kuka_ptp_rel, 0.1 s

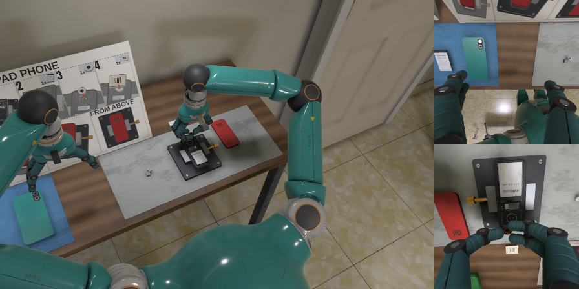R joints 147 62 -81 100 116 -97 -21, 490 -91 53, 0 1 -100, -6 100 1, 6, tips 0 -13 130, 12 10 131, -12 10 131. L joints 166 90 -87 105 -54 115 -34, 417 278 158, 0 0 -100, 0 -100 0, 126, tips 0 75 145, 12 -74 147, -12 -74 147. Torso joints 241. Base. Camera -165 240 1001, 50 -33 -80, -42 -90 10

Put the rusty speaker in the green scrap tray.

R: PTP_REL {A1 0.00, A2 0.53, A3 -1.18, A4 -2.78, A5 -1.28, A6 0.15, A7 -3.57}
R: GRIP(0.0)
L: PTP_REL {A1 0.03, A2 0.05, A3 0.02, A4 0.02, A5 0.02, A6 0.03, A7 0.00}
